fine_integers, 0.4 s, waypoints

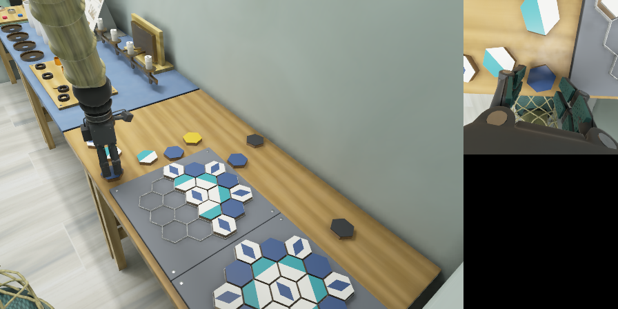R 562 -95 848, 0 0 -100, -32 -95 0, 64. Base. Camera 305 -825 1488, 55 54 -64, 74 -67 6
56181,-9472,84840,-30978,5151,-36,6399,0,0,0

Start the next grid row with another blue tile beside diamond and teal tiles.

56152,-9594,82973,-30971,5177,-16,6398,-2,1,1
